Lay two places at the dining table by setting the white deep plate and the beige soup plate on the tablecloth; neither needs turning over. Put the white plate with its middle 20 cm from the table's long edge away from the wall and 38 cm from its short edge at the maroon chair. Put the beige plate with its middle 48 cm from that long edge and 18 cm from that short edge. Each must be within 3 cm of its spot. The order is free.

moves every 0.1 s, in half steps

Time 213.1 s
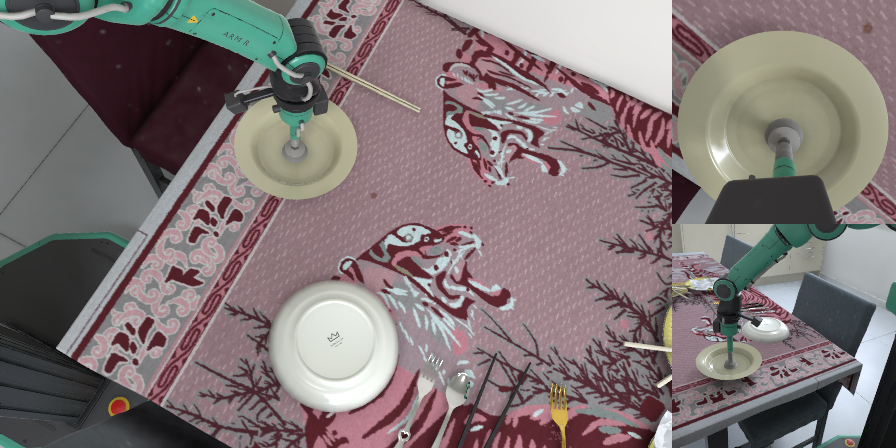C569 R501721369499600500533501406000e443603348

R518536519
R508530506
R506522502
R504512501
R504504501
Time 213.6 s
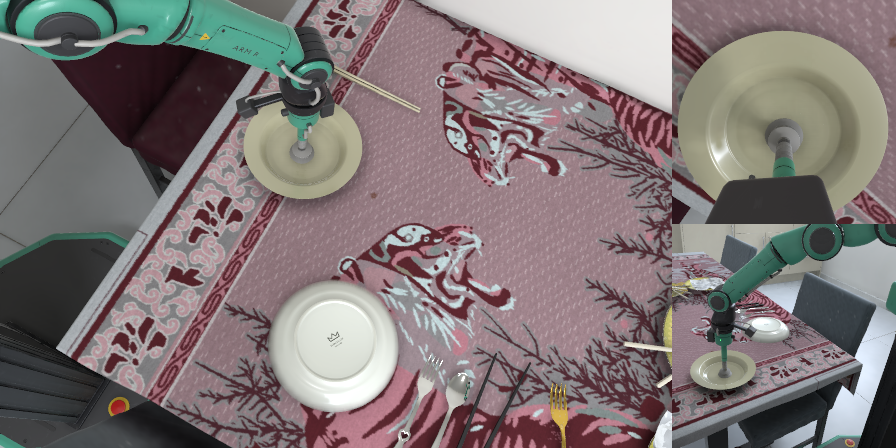C569 R503728371500600501535501406000e444612349

hold
hold
R504506501500500500530
hold
hold
hold
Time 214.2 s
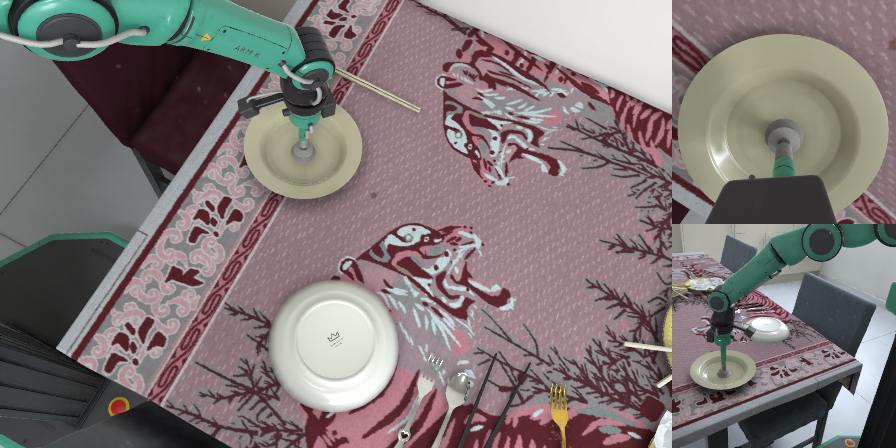C569 R504728371500600501535501406040e444613349

hold
hold
hold
hold
R497492498
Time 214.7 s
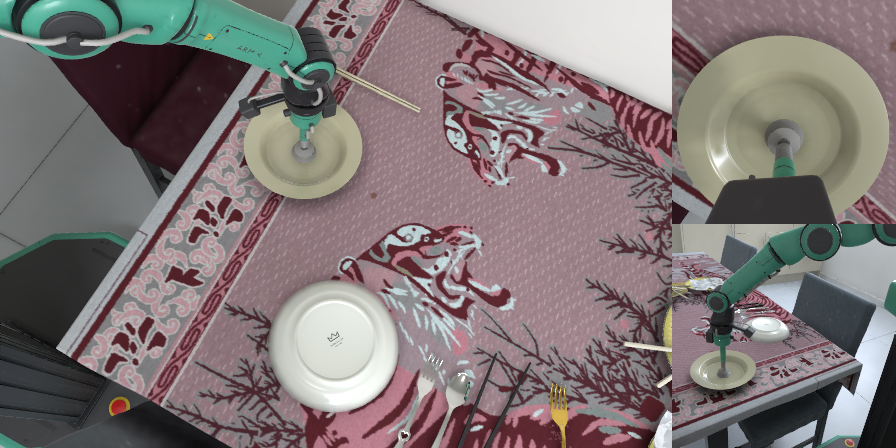C569 R504728371500600501535501406040e444612349

R497476498
R494452498
R488430496
R477416491
R462412484
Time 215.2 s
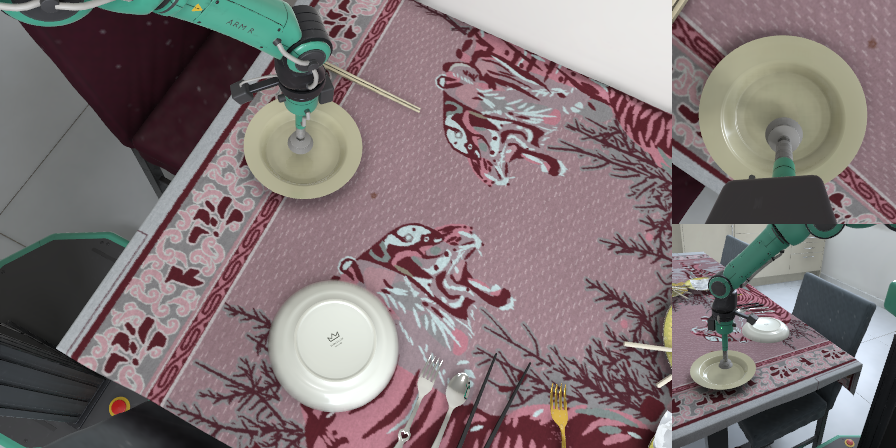C569 R501715370501600501535501406040e442597348

R454416481
R452424481
R458438483
R467456488
R480474493
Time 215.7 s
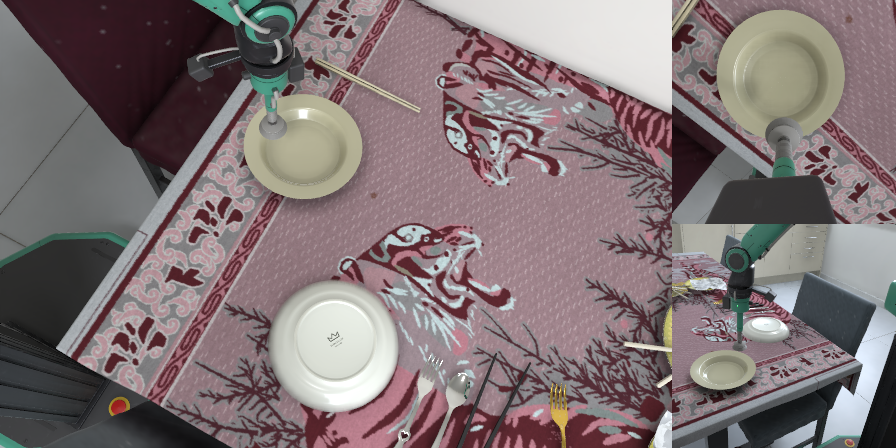C569 R490697366501600501535501406040e434575345

R492490497
hold
hold
hold
R498498499
hold
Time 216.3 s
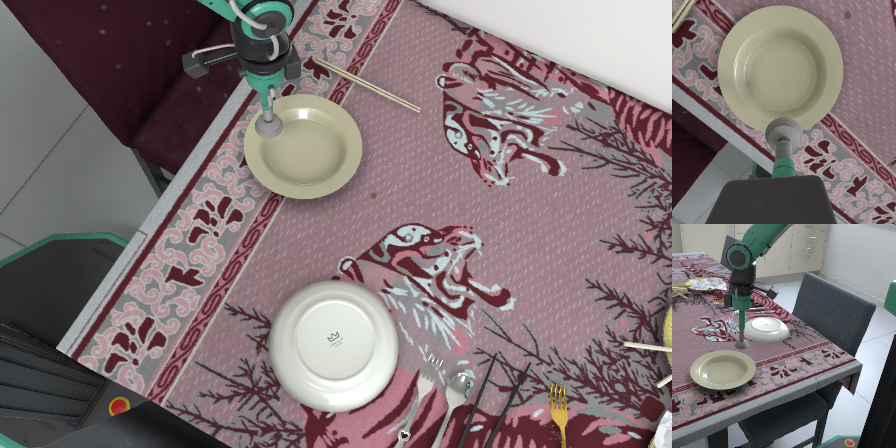C569 R490696366500600501535501406040e434574345

R497496498
R495496496
hold
hold
hold
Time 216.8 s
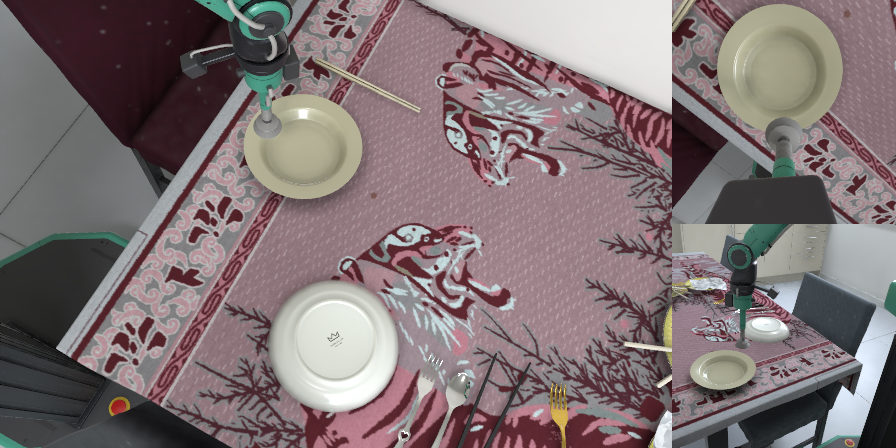C569 R489696366500600501535501406040e433574345

hold
hold
hold
hold
hold
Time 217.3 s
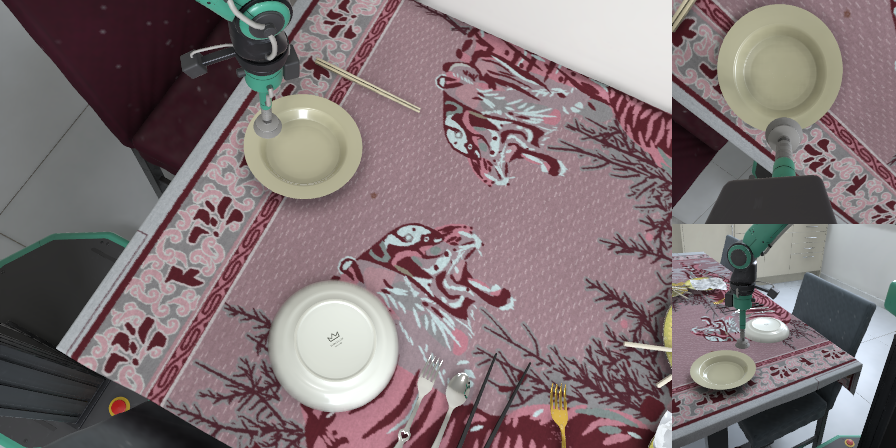C569 R489696366500600501535501406040e433574345

done
